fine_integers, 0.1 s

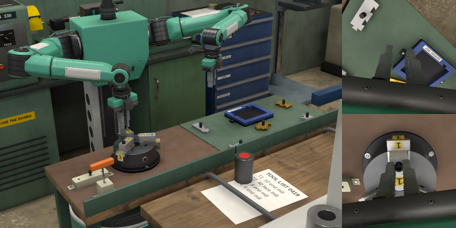R 583 -151 125, 0 0 -100, -26 97 0, 12. L 501 293 183, -1 0 -100, -59 81 0, 20. Camera 2175 -732 937, -82 40 -42, 45 89 -3
58318,-15094,12526,-4073,31100,35,1221,50070,29266,18340,9767,-29783,-18,1968

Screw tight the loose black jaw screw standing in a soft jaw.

58320,-15076,12538,4386,31063,0,881,50060,29285,18331,9771,-29785,-32,1968
